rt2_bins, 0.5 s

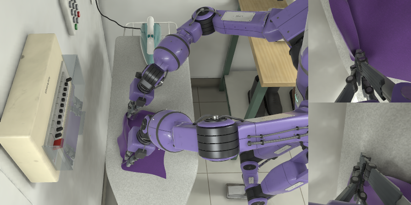R 673 -134 916, 42 -1 -91, -91 3 -42, 0. L 671 95 916, 42 -1 -91, -91 2 -42, 0. Camera 568 683 2072, 0 -59 -81, -100 1 -1

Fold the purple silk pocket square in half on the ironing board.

0 139 120 210 128 128 132 255 139 120 206 128 127 132 255
